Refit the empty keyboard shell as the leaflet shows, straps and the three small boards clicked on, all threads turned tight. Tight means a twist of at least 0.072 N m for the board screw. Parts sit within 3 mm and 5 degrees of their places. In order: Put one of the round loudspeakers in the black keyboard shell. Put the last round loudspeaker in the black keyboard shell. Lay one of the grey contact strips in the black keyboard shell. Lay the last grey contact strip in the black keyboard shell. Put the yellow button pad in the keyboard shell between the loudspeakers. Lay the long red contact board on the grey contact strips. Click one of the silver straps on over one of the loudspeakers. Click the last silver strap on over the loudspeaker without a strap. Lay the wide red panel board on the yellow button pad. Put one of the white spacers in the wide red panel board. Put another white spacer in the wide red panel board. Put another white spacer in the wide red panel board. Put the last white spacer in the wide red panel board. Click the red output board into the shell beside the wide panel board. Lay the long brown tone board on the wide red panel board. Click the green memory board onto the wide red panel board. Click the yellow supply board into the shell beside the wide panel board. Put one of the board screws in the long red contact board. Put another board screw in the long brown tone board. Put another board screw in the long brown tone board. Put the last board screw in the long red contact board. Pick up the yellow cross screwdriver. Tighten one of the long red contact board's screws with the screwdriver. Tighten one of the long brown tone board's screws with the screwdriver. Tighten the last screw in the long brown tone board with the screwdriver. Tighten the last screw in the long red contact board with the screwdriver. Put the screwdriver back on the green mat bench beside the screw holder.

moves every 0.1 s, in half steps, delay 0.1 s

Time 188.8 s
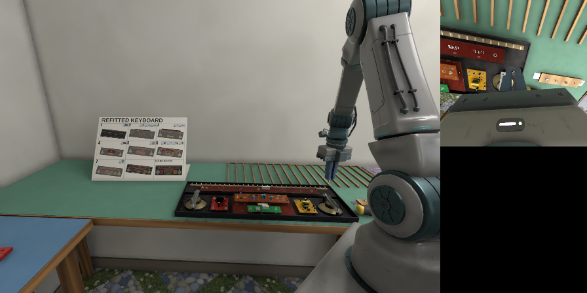C518 R600593435501600500600499509008e577469380

R459540511501524502500
R487528504
R496510501
hold
hold
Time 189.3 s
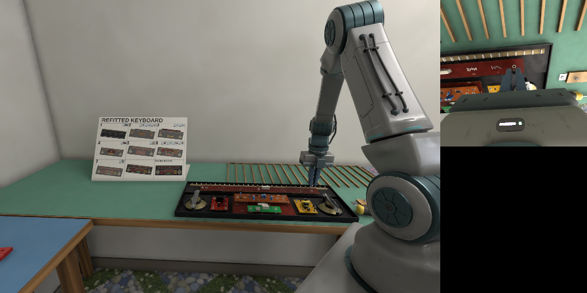C518 R592600438500600500600500494008e574472384

hold
R502512499501500496500
R502524499500500492500
R502528499500500492500
R501524502
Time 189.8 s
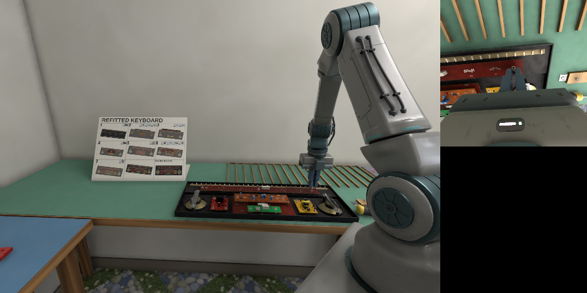C518 R593603438504600500600496494008e572474386

R500518500
R500518500
R500520500
hold
hold
